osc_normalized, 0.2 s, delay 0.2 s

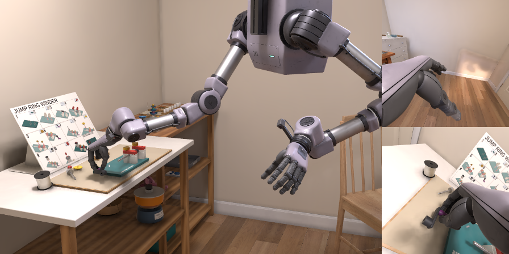R 648 -226 57, 3 -1 -100, 77 -64 3, 9, tips 15 35 124, 21 58 125, 5 58 125, -11 41 60, -27 38 56. L 243 364 164, 72 -6 -69, -24 -95 -17, 96, tips 15 12 123, 26 -105 124, 5 -106 125, -16 -106 122, -40 -102 103. Base. Camera 823 1462 619, -30 -92 -24, -95 31 -2

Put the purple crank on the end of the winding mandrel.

[-0.193, -0.234, 0.109, -0.037, -0.125, -0.013, 1.00, 0.000, 0.000, 0.000, 0.000, 0.000, 0.000, 0.000, 0.000, 0.000, 0.000, 0.006, -0.009, 0.000, 0.006, -0.011, 0.000, 0.000, 0.000, 0.000, 0.000, 0.000, -1.00, 0.000, 0.000, 0.000, 0.000, 0.000, 0.000, 0.000, 0.000, 0.000, 0.000, 0.000, 0.000, 0.000, 0.000, 0.000, 0.000, 0.000, 0.000]
